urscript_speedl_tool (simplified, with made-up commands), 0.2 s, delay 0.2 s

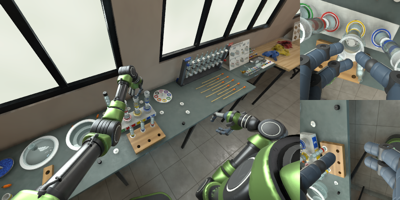R 358 584 350, -24 91 34, 52 41 -75, 41, tips 0 -29 145, 12 28 147, -12 28 147. L -101 635 621, -12 99 -2, 74 11 66, 9, tips 0 16 145, 12 -17 147, -12 -2 144. Base. Camera 1691, 0 74 67, 100 0 0

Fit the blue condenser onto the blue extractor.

right: speedl(in_tool([-0.097, -0.142, 0.102, -0.26, -0.31, -0.56]), a=5)
right: rq_move(177)
right: set_thumb([0.000, 0.000, 0.000])
right: set_index([0.000, 0.000, 0.000])
right: set_middle([0.000, 0.000, 0.000])
left: speedl(in_tool([-0.012, -0.099, -0.131, -0.25, -0.15, -0.09]), a=5)
left: rq_move(237)
left: set_thumb([0.000, 0.000, 0.000])
left: set_index([0.000, 0.000, 0.000])
left: set_middle([0.000, 0.000, 0.000])
set_base([0.000, 0.000, 0.00])
